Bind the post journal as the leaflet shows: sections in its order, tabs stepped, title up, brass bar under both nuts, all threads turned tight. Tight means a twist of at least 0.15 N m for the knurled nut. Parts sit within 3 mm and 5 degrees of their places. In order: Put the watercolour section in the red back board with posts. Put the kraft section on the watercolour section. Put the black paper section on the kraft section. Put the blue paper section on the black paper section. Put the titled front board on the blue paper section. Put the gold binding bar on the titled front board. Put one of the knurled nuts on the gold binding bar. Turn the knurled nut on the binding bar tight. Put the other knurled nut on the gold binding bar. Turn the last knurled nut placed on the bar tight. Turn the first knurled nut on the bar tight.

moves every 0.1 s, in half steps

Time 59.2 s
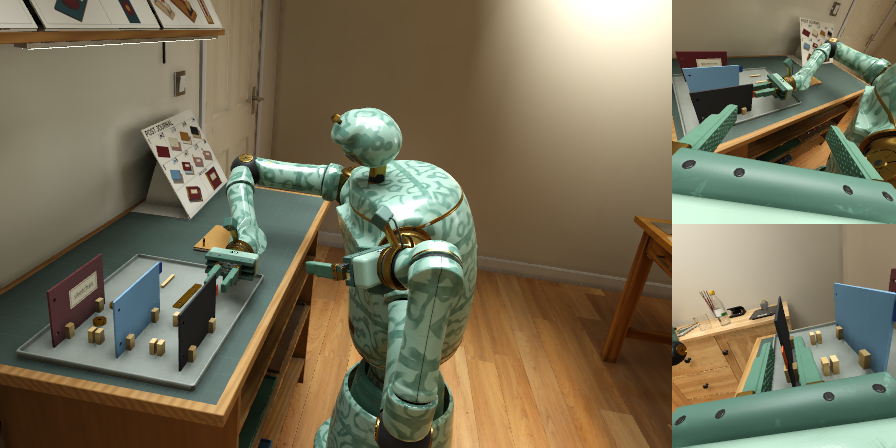C521 R453631488486503401401499514025e447603608 L511594457437532570574498567110e546648416

R496526470e495524468
R497516473e497516473
R499508484e499508485
hold
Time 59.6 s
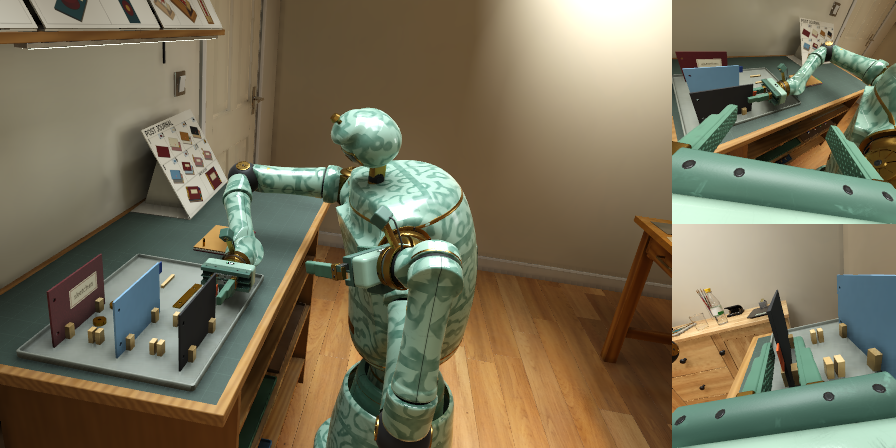C521 R452635482486503401401499514025e447607603 L511593457437532570574498567110e546648416

hold
hold
R501498502500500500475
hold
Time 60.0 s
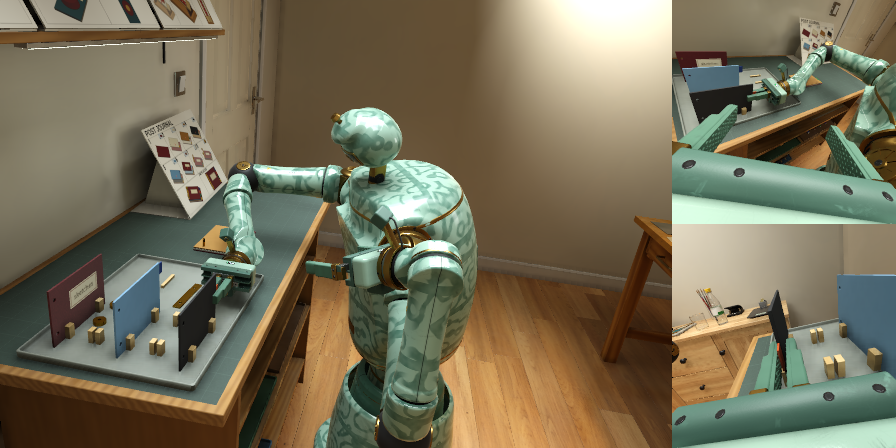C521 R452635482486503401401500514003e447607603 L511594457437532570574498567110e546648417

hold
hold
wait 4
R500496500
R500480500
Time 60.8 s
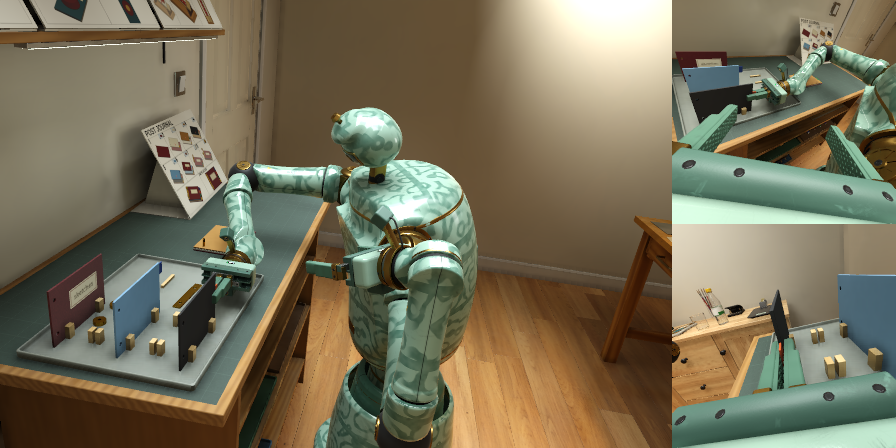C521 R452635482486503401401500514003e447607603 L511594457437532570574498567110e546648417

R500462500
R500450500
R500448500
R501466502
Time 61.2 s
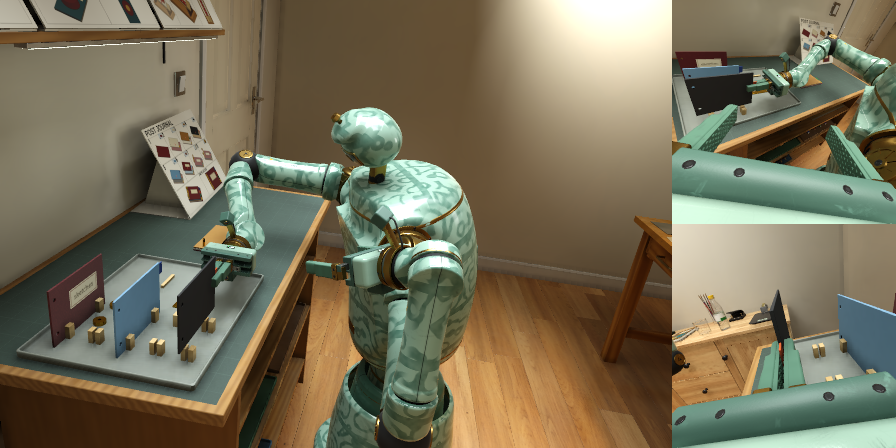C521 R452625482486503401401499514003e447599603 L511593457437532570574498567110e546648417

hold
R500498500
hold
R502496506499500498500
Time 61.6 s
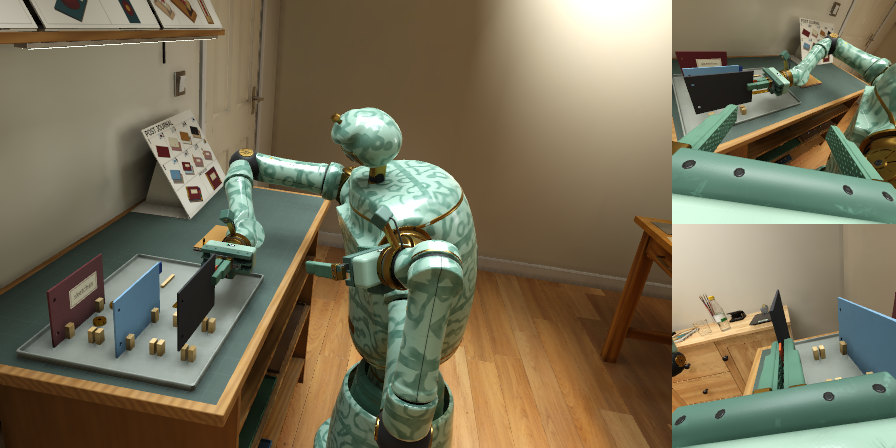C521 R452624483486503401401500514003e447598604 L511594457437532570574498567110e546648417

R503484535499504490500
R504472568499506477500
R503474592499508471500
R502480601497508467500e529486604
